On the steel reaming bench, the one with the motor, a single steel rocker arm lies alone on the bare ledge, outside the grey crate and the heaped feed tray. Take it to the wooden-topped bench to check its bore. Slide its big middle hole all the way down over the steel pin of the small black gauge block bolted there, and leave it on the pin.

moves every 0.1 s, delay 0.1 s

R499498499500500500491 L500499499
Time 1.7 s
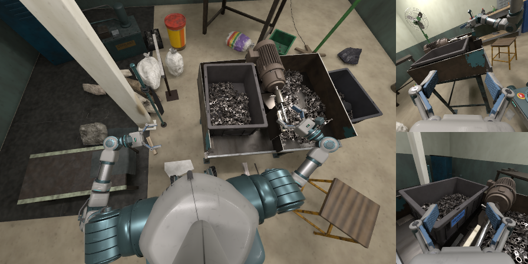C569 R609661339436506576576488564096e597689240 L453674314597508523518539410096e392680222

R491500493498497497500
R479504483494492492483
R472506476491490490500 L499498499
R470507475490489489489
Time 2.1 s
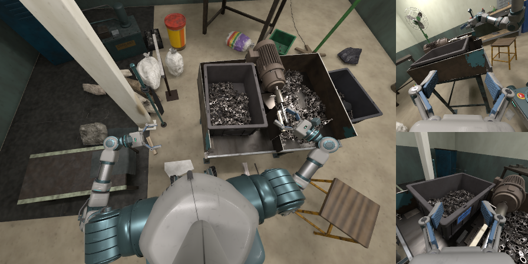C569 R605662336432513572571487569080e598688237 L453674314597508523518539410096e392680222

R469507476490488489500
R469507476490488489490
R470507475490489489500
R470506475490488489489e510491491
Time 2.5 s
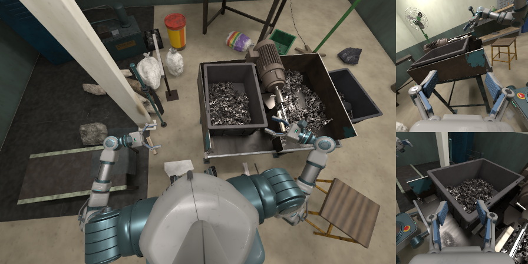C569 R590667324426538555555488583061e602684229 L453674314597508523518539410096e392680222

R470506475490488489500
R470506475490488490489
R470507476490488490500
R470508477491488489494
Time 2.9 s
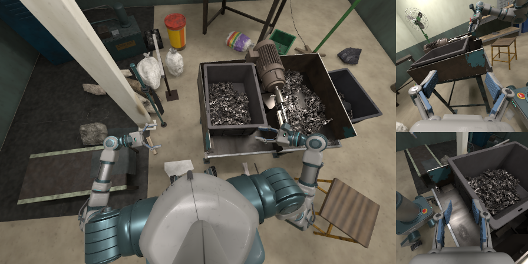C569 R577671314426558535538494592043e607679226 L453674314597508523518539410096e392680222

R468512480492488490500
R465517484495488494496
R462523489497488496500
R460528493499488498497e495509512
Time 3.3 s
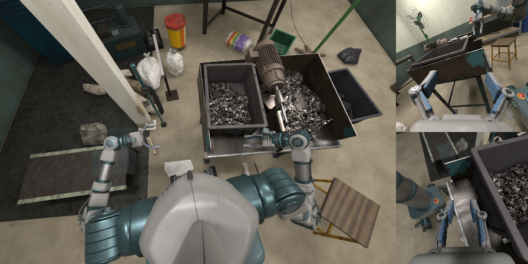C569 R564677307430569517523499597035e612676227 L453674314597508523518539410096e392680222

R459530496500487499500e491513514
R458532497501487499497
R458532497501488499500
R458532496500488499497
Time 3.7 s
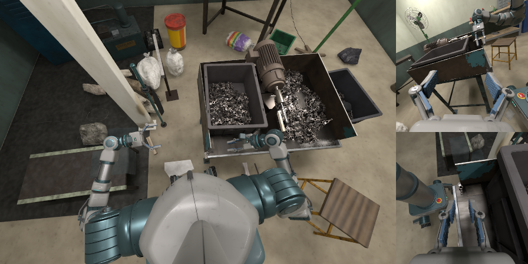C569 R544693305430572501501500600029e609680232 L453674314597508523518539410096e392680222

R460531497501488499500
R463529498501489499500
R471524498500492499500
R481518498
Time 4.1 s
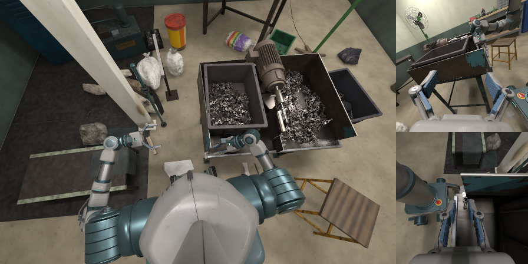C569 R527707303433573488484501599026e603686241 L453674314597508523518539410096e392680222

R490510498
R497503499
R500500500
hold
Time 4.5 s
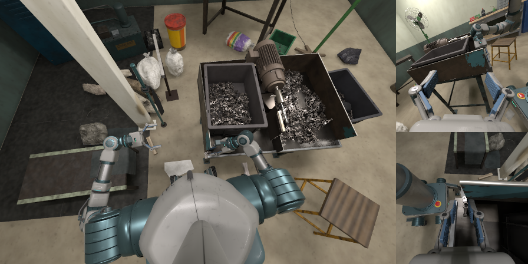C569 R523711303433573487482501598026e600688242 L454674314597508523518539410096e393680222

hold
hold
hold
R501498499
hold
R501498499
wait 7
R498506503
R496514507
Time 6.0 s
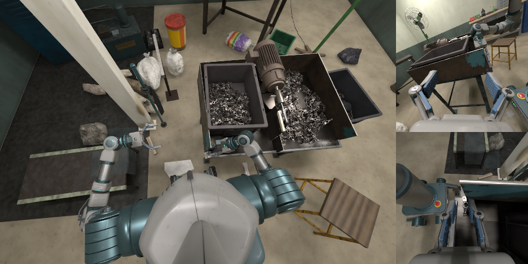C569 R523711303433573488482500598026e600688242 L454674314597507523518539410096e393680222

R496514506
R497510502501500500500
R497508499
R497507498
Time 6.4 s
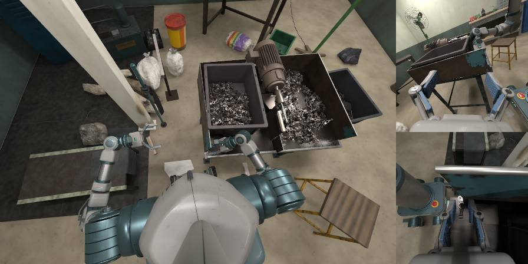C569 R522717305433573488482500598026e598689243 L454674314597508523518539410096e393680222

R497507498
R497507498
R499504498
hold
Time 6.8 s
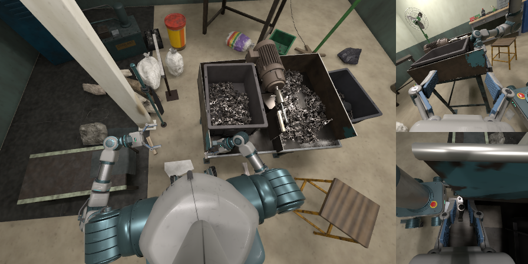C569 R520721305433573488482500598026e596690242 L453674314597508523518539410096e393680222

R500500499
R500499499500500500490
R500499499500500500474
hold
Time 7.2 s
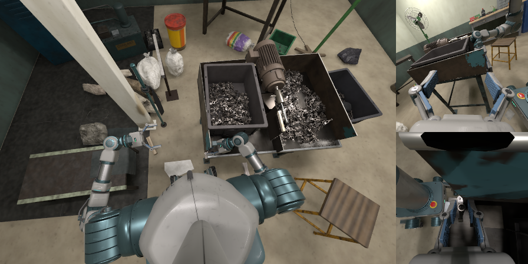C569 R520721305433573488483500598025e596690242 L453674314597508523518539410096e393680222

hold
hold
hold
R507487499e502499500
R514474499
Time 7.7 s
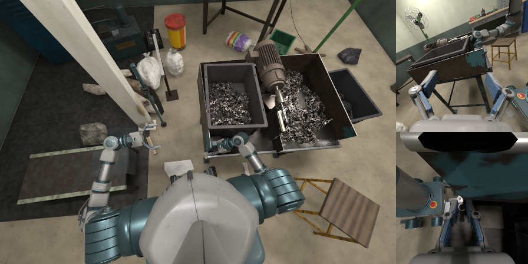C569 R520721305433573488483500598017e596690242 L453674314597508523518539410096e393680222

R518466498
R520462498
R521459498
R521456498499501500500
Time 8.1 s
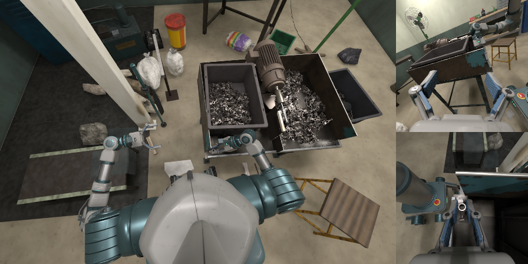C569 R526710305433573489483500599017e602687242 L454674314597507523518539410096e393680222

R521454500499504500500
R520454503500506501500
R519455506500507501500e509494513
R517456508499508500500e516488519
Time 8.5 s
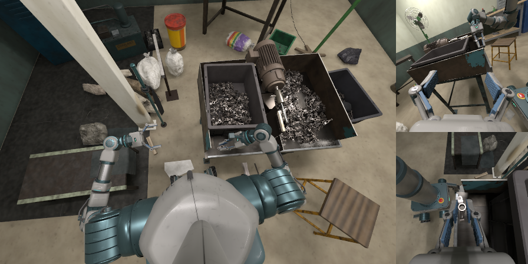C569 R537688305432573493489500599017e609682246 L453674314597507523518539410096e393680222

R511462514499509500500e523481526
R505469522500509500500e516485531
R496478533500510501500
R489486541500511501500
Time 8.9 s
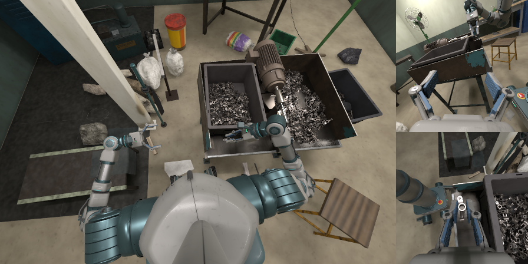C569 R541671311432574501502500600017e616676256 L453674314597507523518539410096e392680222

R485490545501511501500
R484490546501511500500
R484490547501512500500e480501540
R484491547501512500500e471506537
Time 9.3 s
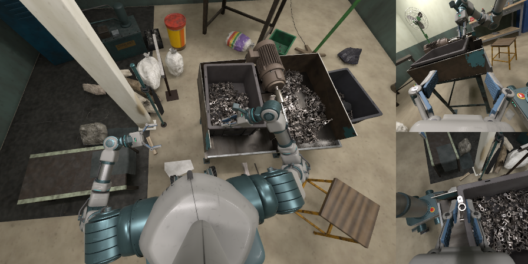C569 R535667331433574511518501598017e613674275 L453674314597508523518539410096e392680222

R483492547501511501500e471503535
R483491547501511500500e475498534
R484491546501512500500
R485492543501511500500
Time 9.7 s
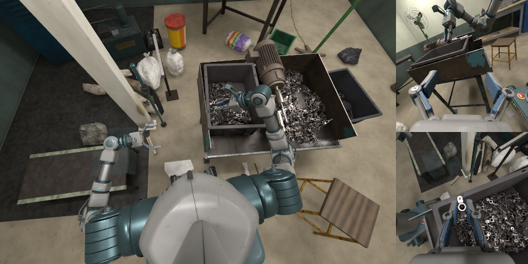C569 R528664352436574522534501594017e601675291 L453674314597508523518539410096e392680222

R490494526501507500500
hold
hold
hold
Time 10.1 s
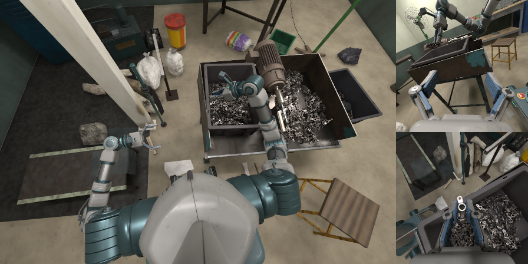C569 R524662364439574529543501590017e595673299 L454674313597507523518539410096e393680221

hold
R500494500e498497501 L500494499e499496502
R500486500501500500500e497490500 L500487499e499488502
R501479499e497483499 L500480499501500500500e499481502
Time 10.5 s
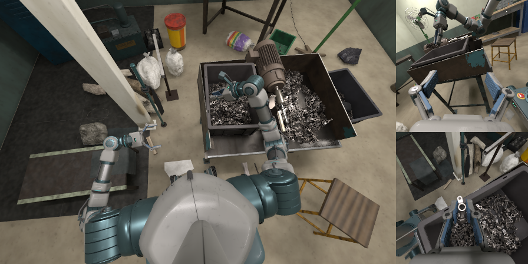C569 R524661364439573529544500590017e595673299 L454674314597507523518539410096e392680221

R501475498e496479500 L500475499e499478502
R500473499e495478502 L501472499e498477502
R500476499e496479501 L501476499e499478502
R500478499e497480499 L500478499e500479501
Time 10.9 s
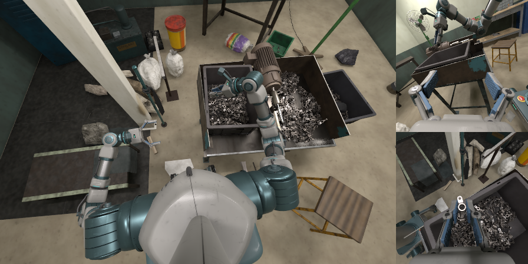C569 R523659368439573530544499590017e592673304 L453672318597507523518540410096e390679226

R500479499e497480498 L500479499e501479501
R500477499e497479499 L500478499e500478501
R500478499e497480499 L501479499e501479501
R501479499e497481499 L500479499e501479501
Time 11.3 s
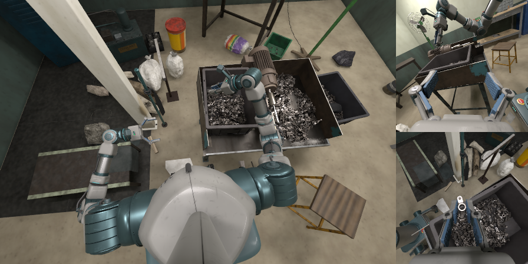C569 R522659372439573530544500590017e590673306 L452672322597507523518540410096e389679230

R501480499e496482498 L500480499e501480501
R500485499e496483497 L500485499e502481501
R500492499e496490496 L501492499e502487501
Le501496501
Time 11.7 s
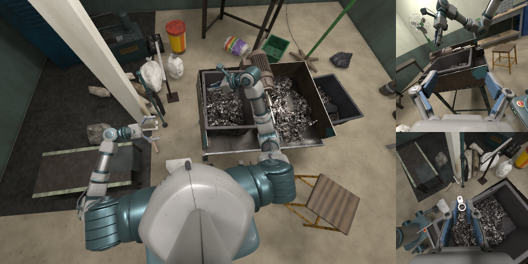C569 R522661374439573530544500590017e589674308 L451673324597507523518539410096e389679232

L500498499499500500500
hold
hold
hold
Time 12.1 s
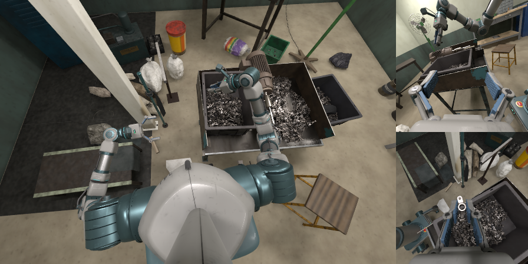C569 R522662374439573530544500590017e588674307 L451674324597507523518539410096e389679232

B499499500
B497497499
B493494498
B489491498
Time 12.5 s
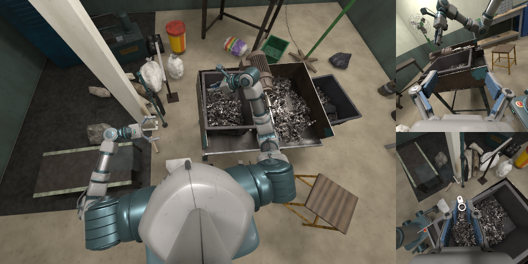C569 R522662374439573530544500590017e589674307 L451674324597507523518539410096e390679232

R504498498500500501500 B486488497
L504498498 B483486496
B480483495
B476480495
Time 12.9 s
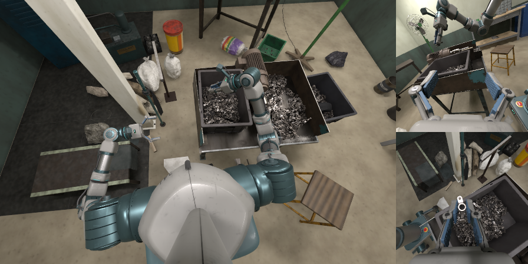C569 R523662374439573530544500590017e590674307 L452674324597507523518539410096e390679232

B473478494
B470475493
B467473493
B464471492
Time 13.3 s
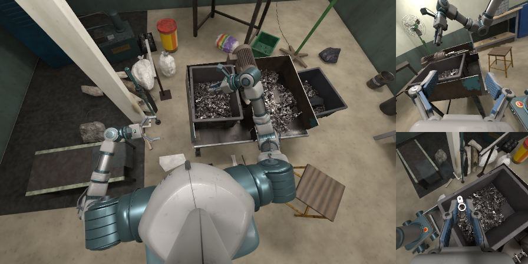C569 R523662374439573530544500590017e589674307 L452674324597507523518539410096e390679232

R501498499 B462468491
B459466491
B457464490
B455462490
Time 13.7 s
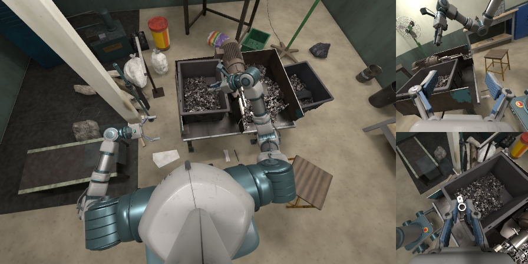C569 R523661375439573530544500590017e592674305 L452674324597507523518539410096e393679231

B452461490
B450460489
B449458488
B448457488
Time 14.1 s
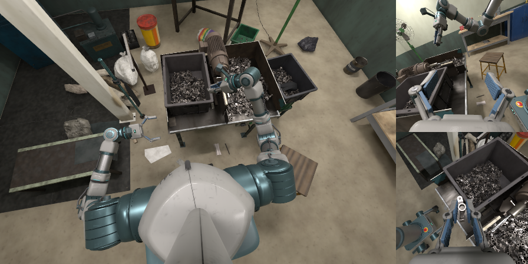C569 R522662374439573530544500590017e589674307 L452674324597507523518539410096e390679232

B446456488
B445455488
B444454487
B444453487
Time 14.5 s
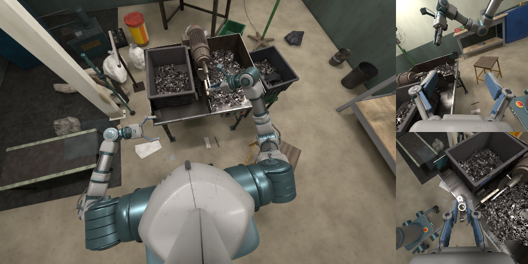C569 R522662374439573530544500590017e592674304 L451674324597507523518539410096e393679230

B443453487
B443453487
B443453487
B443453487
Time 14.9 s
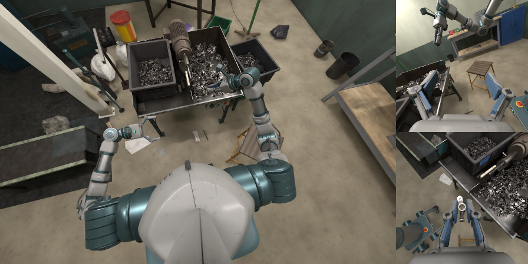C569 R522662374438573530544500590017e588674307 L451674324597507523518539410096e389679232

B444454488
B445455488
B445455487
B446455488
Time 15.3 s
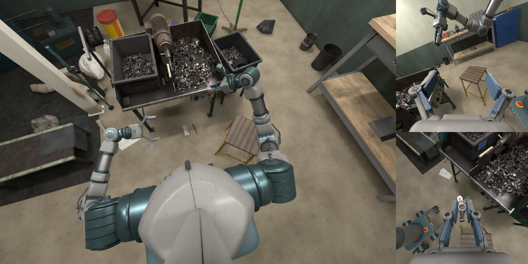C569 R522662375438573530544500590017e587674307 L451674324597507523518539410096e389679232

B447457488
B448458488
B451459489
B453461490
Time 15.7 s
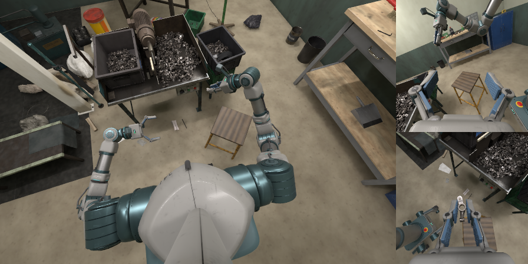C569 R522662375438573530544500590017e591674305 L451674324597507523518539410096e392679230

B454463490
B457464490
B460466491
B461468491
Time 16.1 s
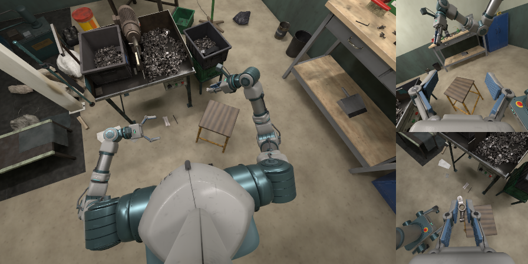C569 R522661375438573530544500590017e587674308 L451674324597508523518539410096e389679232

B464470492
B467473493
B470476493
B473478493
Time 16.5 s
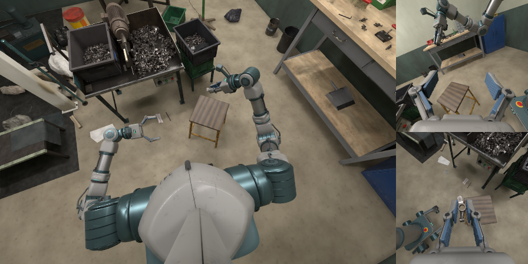C569 R521661375438573530544500590017e589674306 L451674324597508523518539410096e390679231

B476480494
B479482496
B483485497
B486488497
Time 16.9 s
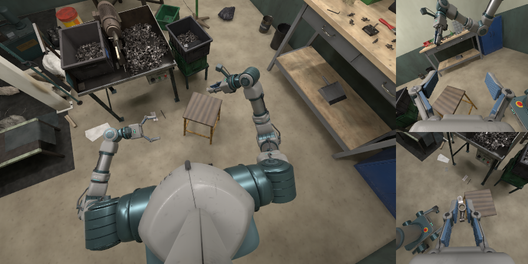C569 R521662375438573530544500590017e587674308 L451674324597508523518539410096e388679232

B489491497
B493494498
L498499499
B500498499
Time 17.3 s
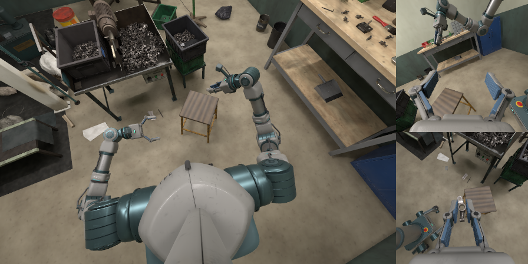C569 R521662375438573530544500590017e587674308 L450674324597508523518539410096e388679232

B502494497
B504487495
B506480492
B508473489
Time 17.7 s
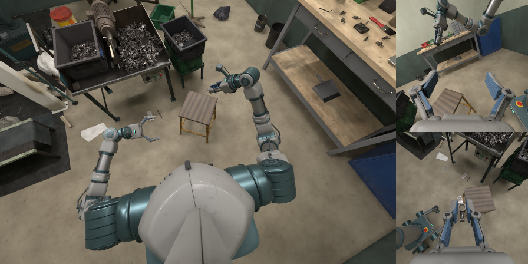C569 R523661375439573530544500590017e590674308 L452674325597507523518539410096e392679233

B509467486
B511462483
B513457481
B514451479
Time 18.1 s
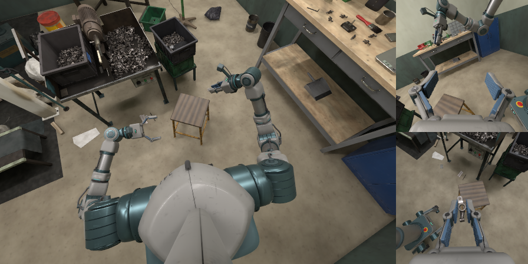C569 R524661375439573530544500590017e594674308 L453674325597507523518539410096e394679235

B515447476
B516443475
B517440474
B518436472
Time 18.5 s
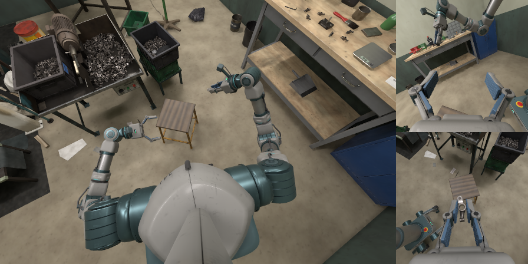C569 R523661375439573530544500590017e590674307 L453674325597507523518539410096e391679233

B519434471
B519432471
B519432470
B519432470
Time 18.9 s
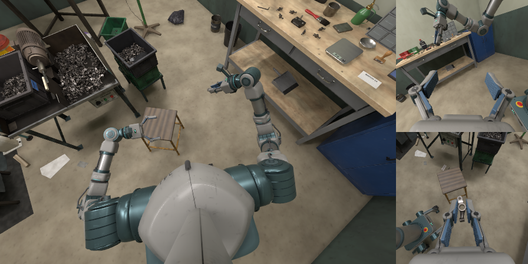C569 R523662375439573530544500590017e590674307 L452674324597507523518539410096e391679232

B519433470
B518434471
B518436472
B518438473
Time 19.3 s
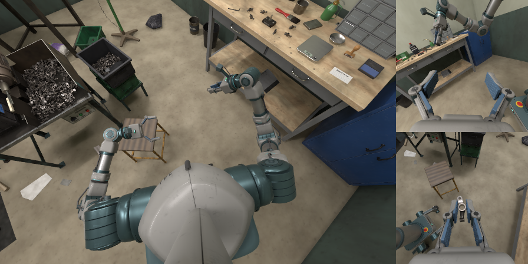C569 R522662374438573530544500590017e588674307 L451674324597507522518539410096e389679232

B517441474
B515445476
B514450478
B513454480
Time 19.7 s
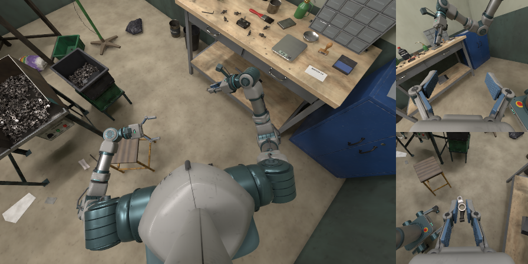C569 R521662374438573530544500590017e587674306 L451674324597508522518539410096e388679231

B512460483
B510466485
B508472487
B507478490
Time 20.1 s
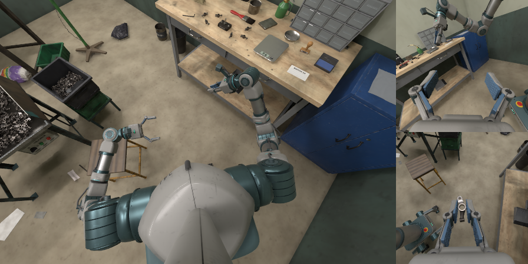C569 R521662374438573530544500590017e586674306 L450674324597508523518539410096e387679231

B505484493
B502491496
R498498498 B501498499
B504502498
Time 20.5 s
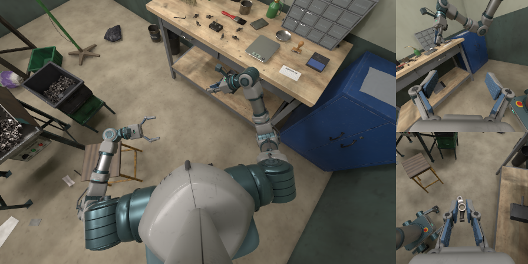C569 R520662374438573530543500590017e585674306 L449674324597508523518539410096e387678231

B510504495
B516506491
B521508488
B527510485
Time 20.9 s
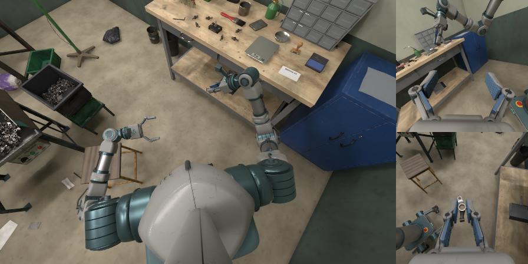C569 R521661375439573530544500590017e587674308 L450674325597507523518539410096e388679233

B533512482
B538514479
B542516477
B546518475
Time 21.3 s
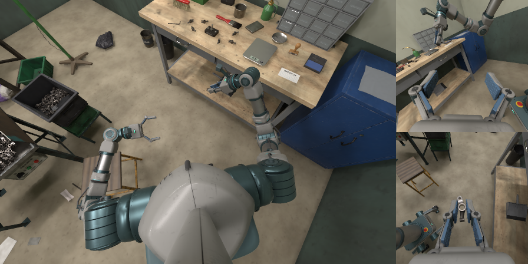C569 R521661375438573530544500590017e586674309 L451674325597508523518539410096e387679236

B551519472
B555520470
B558521468
B561522466
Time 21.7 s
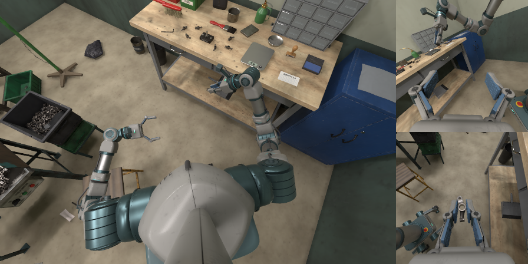C569 R522661375438573530544500590017e587674310 L451674325597507523518539410096e387679237

B563523465
B565523464
B566524463
B567524463
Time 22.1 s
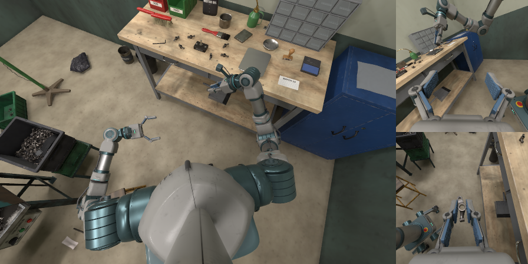C569 R522662375438573530544500590017e587674309 L451674324597507523518539410096e387679237

B568524463
B568524463
B567524463
B565524463
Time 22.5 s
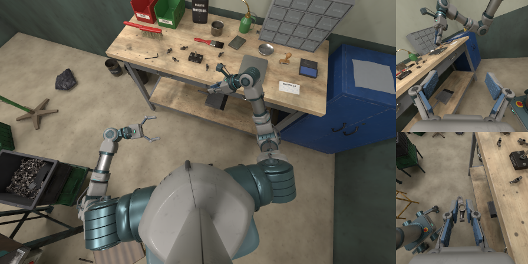C569 R522662375439573530544500590017e589674307 L451674324597507523518539410096e390679232

B563523465
B562522466
B559521467
B555520469
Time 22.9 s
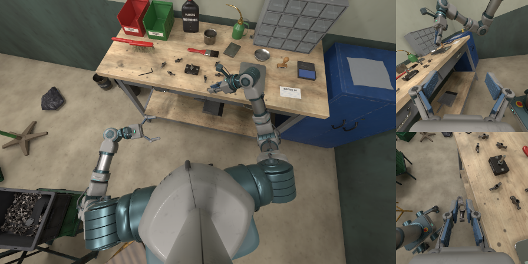C569 R522661375439573530544500590017e589674307 L452674324597507522518539410096e390679232

B552519471
B549518474
B544517476
B539515478
